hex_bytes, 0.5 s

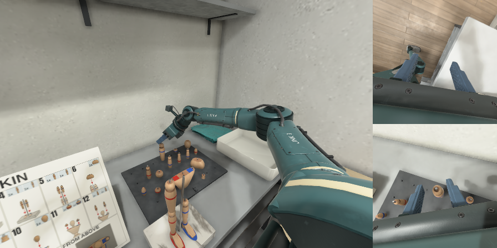R -116 384 626, -66 71 24, 35 1 94, 45. L -490 353 -304, -1 100 1, -72 -1 69, 66. Base. Head -40 26. Camera 523, 0 44 90, 100 0 0

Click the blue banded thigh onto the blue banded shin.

7BF8128828087F5801964800800800800800800674800800800800800
